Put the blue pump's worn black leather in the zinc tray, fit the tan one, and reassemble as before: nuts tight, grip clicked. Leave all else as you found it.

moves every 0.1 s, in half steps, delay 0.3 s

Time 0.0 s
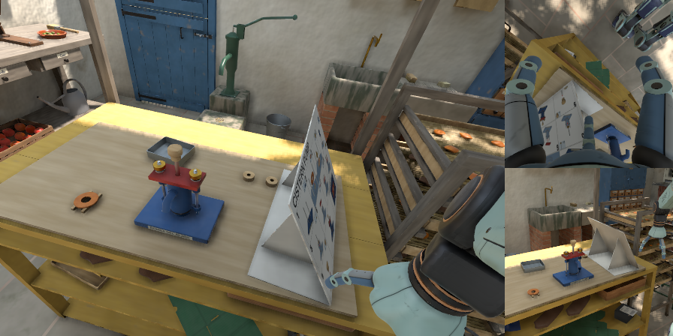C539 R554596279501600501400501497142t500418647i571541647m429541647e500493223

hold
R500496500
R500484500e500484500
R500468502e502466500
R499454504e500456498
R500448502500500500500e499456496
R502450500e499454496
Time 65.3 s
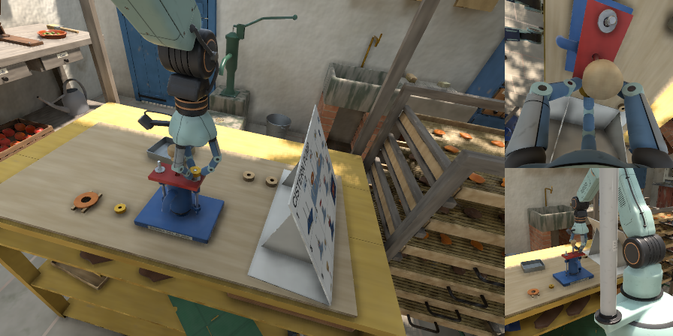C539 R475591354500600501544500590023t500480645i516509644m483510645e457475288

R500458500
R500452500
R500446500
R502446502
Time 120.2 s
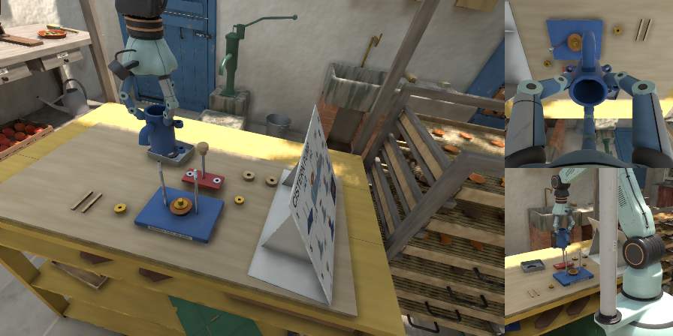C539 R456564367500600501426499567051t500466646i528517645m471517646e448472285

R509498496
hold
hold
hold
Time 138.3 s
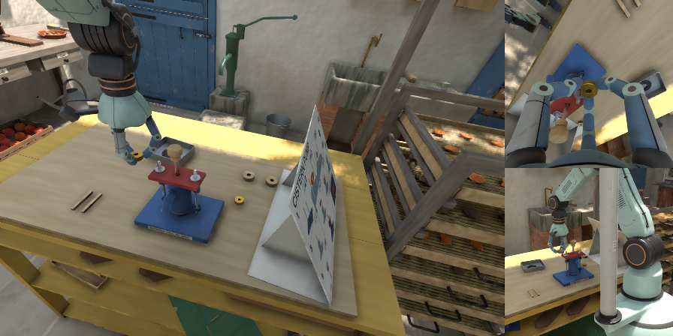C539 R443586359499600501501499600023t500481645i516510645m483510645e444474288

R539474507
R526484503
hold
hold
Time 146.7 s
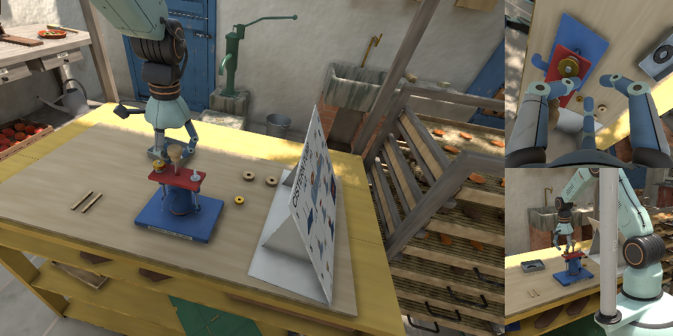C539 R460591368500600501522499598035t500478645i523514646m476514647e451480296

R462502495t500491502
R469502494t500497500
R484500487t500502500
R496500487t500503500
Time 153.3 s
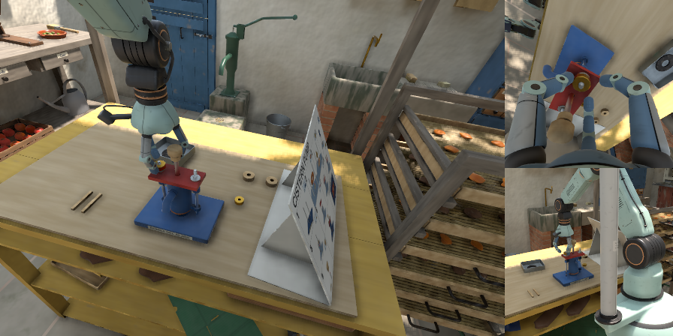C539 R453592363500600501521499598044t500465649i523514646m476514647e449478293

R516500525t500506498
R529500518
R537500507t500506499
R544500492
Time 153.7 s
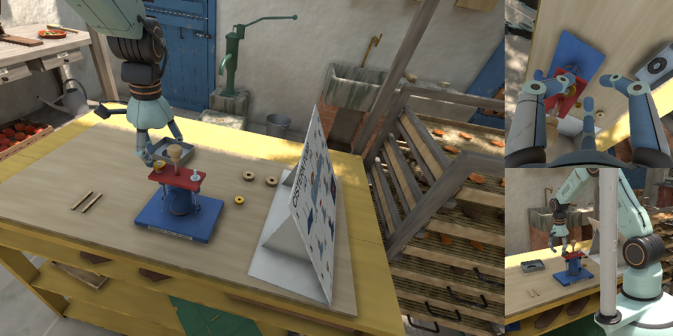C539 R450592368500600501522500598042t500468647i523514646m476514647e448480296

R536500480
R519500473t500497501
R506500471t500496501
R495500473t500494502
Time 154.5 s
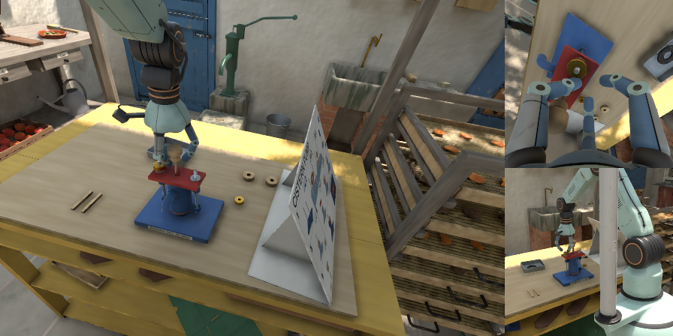C539 R460592365500600501522499598035t500479644i523514646m476514647e451478294

R471498494t500499500
R478500498t500503499
Rt500504499
hold
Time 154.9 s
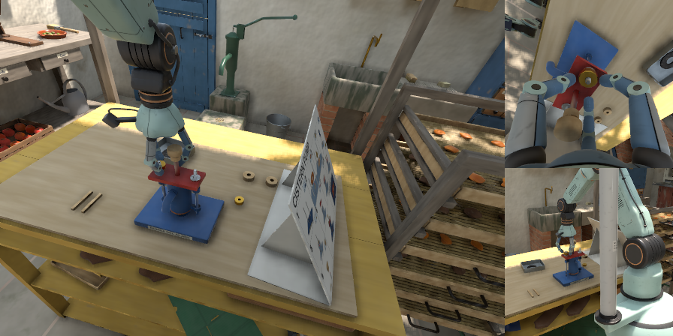C539 R456592361500600501522499598042t500468647i523514646m476514647e450476292

hold
Rt500501500
hold
hold
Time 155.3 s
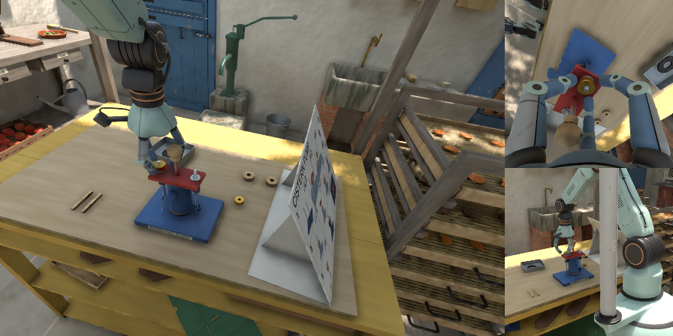C539 R454592360500600501522499598040t500471647i523514646m476514647e449476291

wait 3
R500474500
R500444500
R498422498
R500416498
R506426501
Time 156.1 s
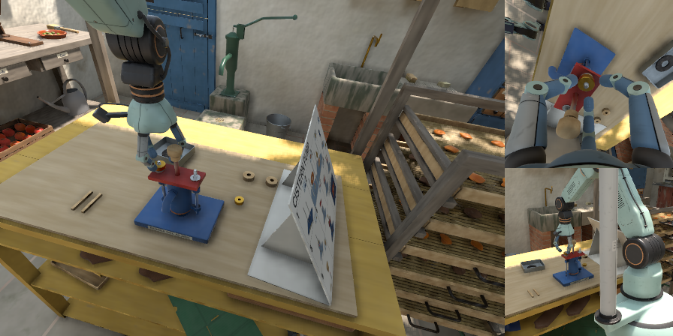C539 R454588360500600501522499598039t500472647i523514646m476513647e449475290

R516442503498502500500
R539464509498506500500
R564484516500510500500
R584508518500514500500
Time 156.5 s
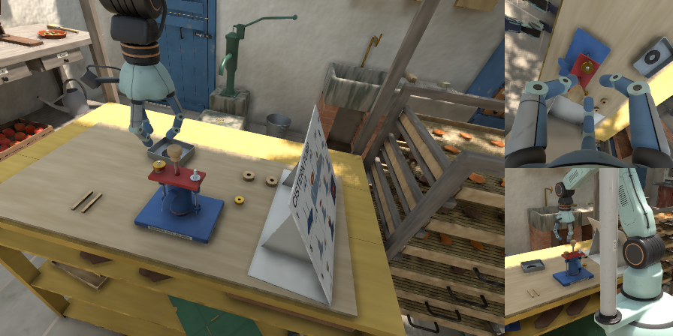C539 R455571360500600501522499598039t500472647i523514646m476513647e448471282

R592528520500514500500
R586552520500512500500
R574570518500512500500
R564582514500510498500
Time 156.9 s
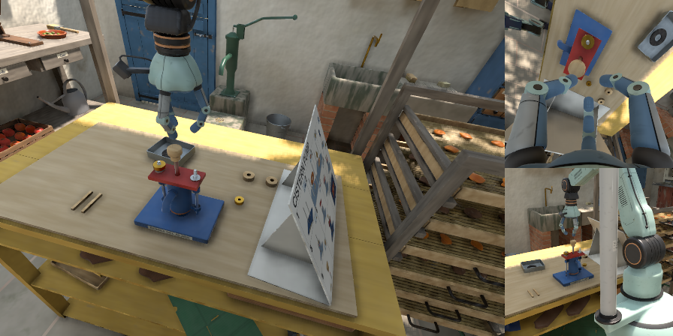C539 R469570363500600500530500595039t500472647i523514646m476513647e453472284

R559586513502508498500
R557588513502508498500
R557588513500508498500
R555586512500508498500
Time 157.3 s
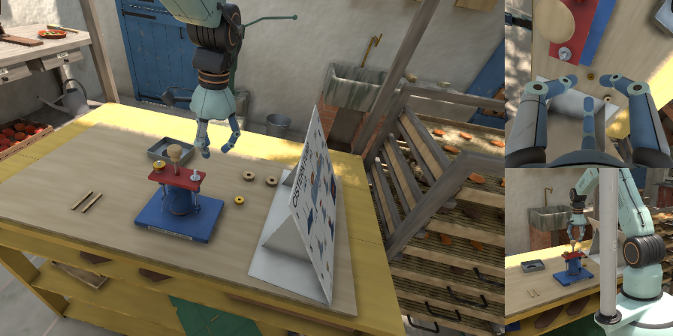C539 R486585367499600500538500593039t500472647i523514646m476513647e461480294

R551582512502508500500
R541566508502506500500
R529546506500506498500
R516526503
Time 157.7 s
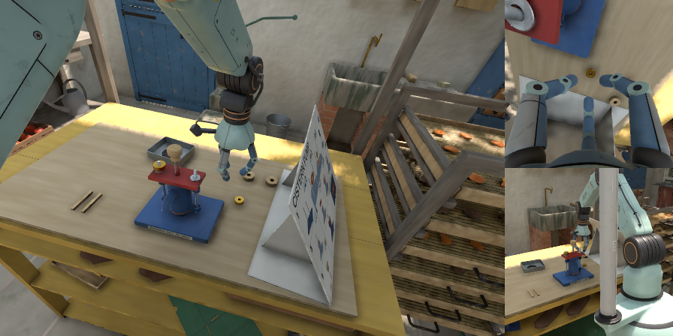C539 R498604370500600500544500590039t500472647i523514646m476513647e469491303

hold
R502502500
hold
hold
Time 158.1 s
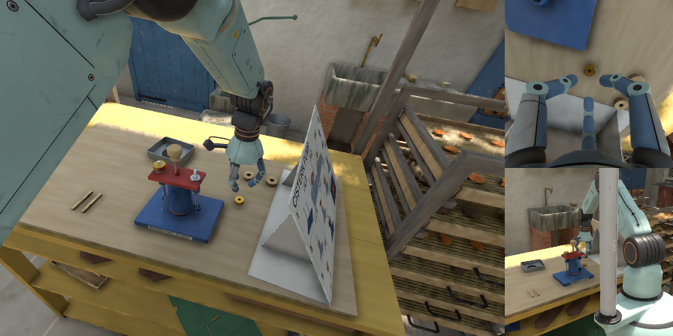C539 R503613371500600500547500588039t500472647i523514646m476513647e474499308

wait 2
R498522500
R500546500
R500562500
R500564500t500506500i496497500m505497500
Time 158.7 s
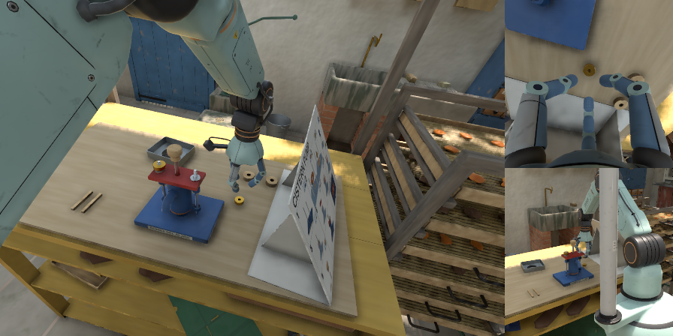C539 R504614371500600500547499588039t500472647i523514646m476513647e474499308

R500556500502500500500t500503499i498499499m503499499
R500544500t500509497i489494496m512494495
R500524500t500505500i497498501m504498500
Rt500502501m499501501
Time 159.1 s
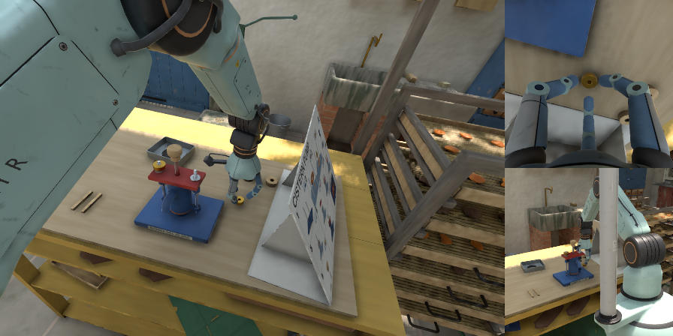C539 R503627371500600500547500589034t500475647i522512646m478512647e476505312

Rt500503499i496498498m504497498
Rt500511494i484491491m516491491
Rt500518490i476487484m524486485
Ri478487486m522488487
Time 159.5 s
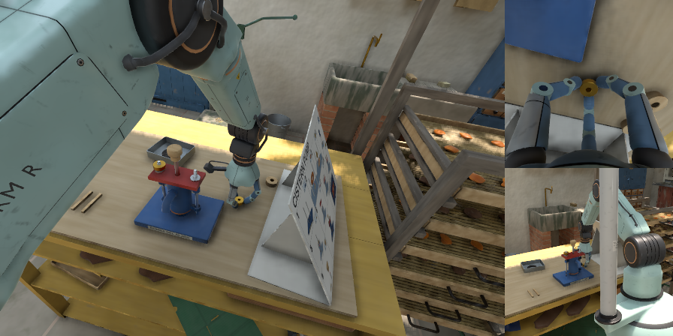C539 R503631371500600501547499589027t500479646i519511647m481511646e477509314

hold
R500496500
R500492500
R500486500
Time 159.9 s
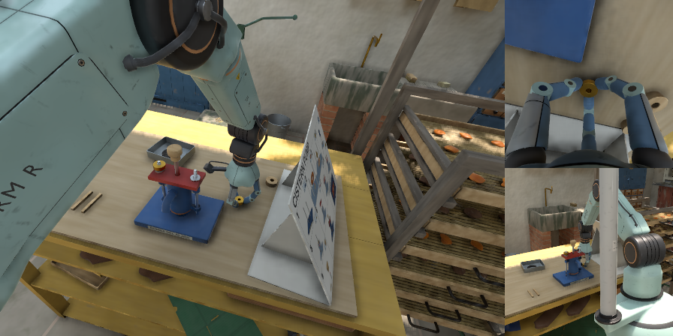C539 R503631371500600501547499588023t500481645i516510645m483510645e477509314

R500474500
R496454497
R493432495
R486416489500498500500
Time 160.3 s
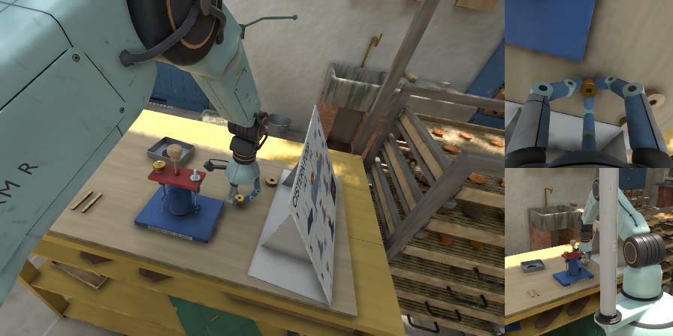C539 R503629371500600501547499588023t500481645i517510645m483510645e477508313

R479406484
R472406478498496500500
R464406475
R455412469498496502500
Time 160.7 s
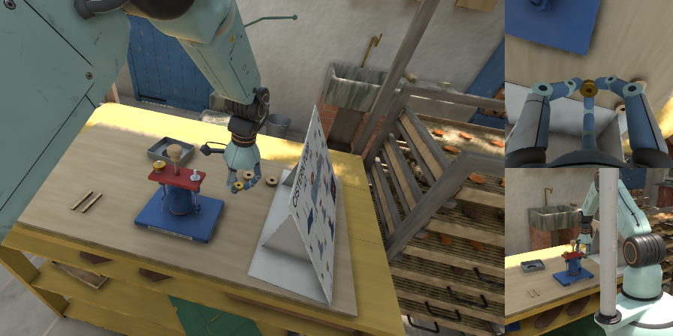C539 R501613370500600502546499589023t500481645i517510645m483510645e474498308

R448420462498494502500
R443432457500494500500
R441442456500494500500
R450458464498494502500
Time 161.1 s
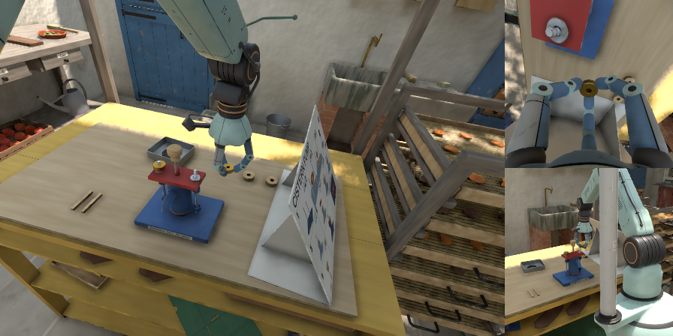C539 R493593363500600501543499590023t500481645i517510645m483510645e467484297

R461470472
R478486486498498502500i478487485m521489488
R493496497
R500500500
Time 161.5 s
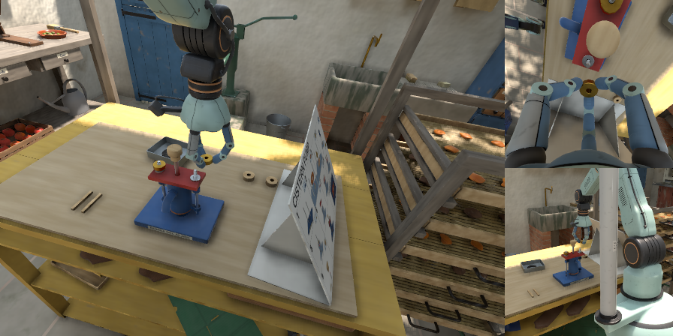C539 R481582355500600501539499592023t500481645i517510645m483510645e459473285

R500498500
hold
hold
hold
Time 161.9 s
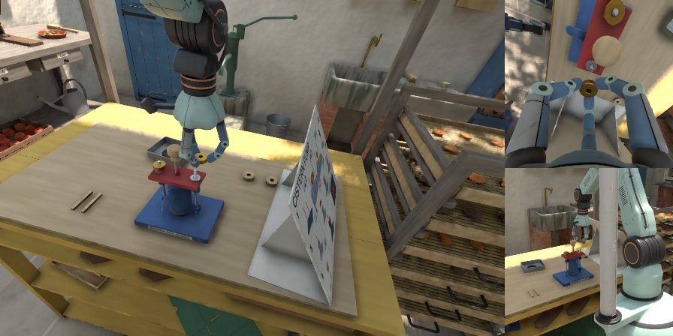C539 R479581353500600500539500592022t500481645i516509644m483510645e457472283

R487516504
R475532505
R479532504
R491524502
R500520502
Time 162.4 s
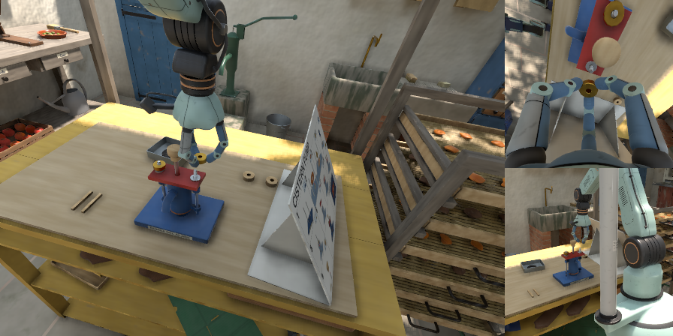C539 R478582354499600500539500592022t500481645i516509644m483510645e457472284

R500518500
R500520500
R498522500t500513494i483490490m516492492
R498514500t500504498i494496497m506497498
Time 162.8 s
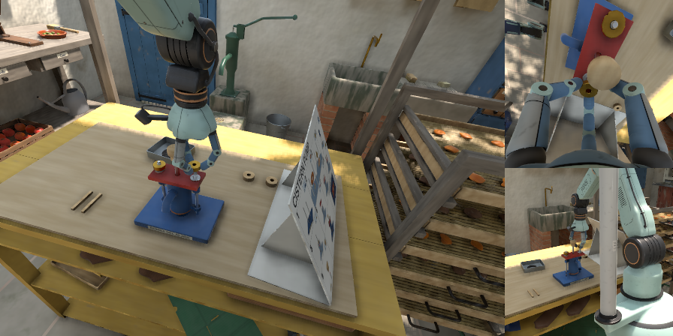C539 R475588354500600500539500592022t500481645i516509644m483510645e457474287

Rt500499500i501500500m499500500
Rt500497500i503501500m498501500
Rt500497500i503501500m498502500
hold
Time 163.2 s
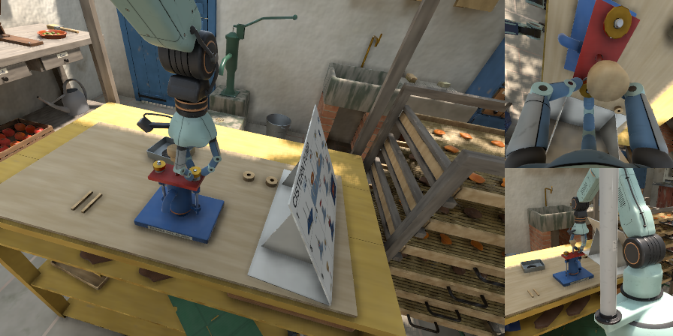C539 R475592354500600500539500592023t500480645i516510644m482510645e457475289

Rm500500499
hold
hold
hold
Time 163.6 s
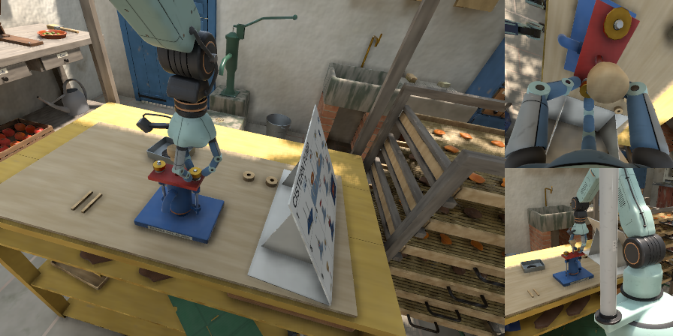C539 R475592354499600500539500592031t500477645i520511645m479512645e457475289

R502498500500496500500
R502496502500490500500
R501496504500478500500t500499500i501500500m500501500
R503496505500472500500t500497501i503501501m498501501
R504498513500480500500i503502501
R502500521t500498501m498501501
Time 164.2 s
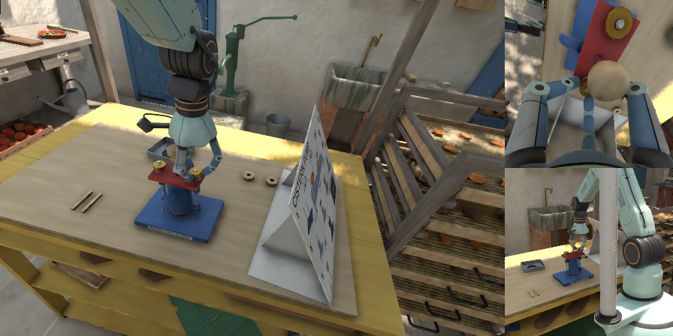C539 R475592355499600500535500594031t500477645i520511645m479512645e457475288

R490500520
R480500521
R481500525t500506498
R489502526t500507498
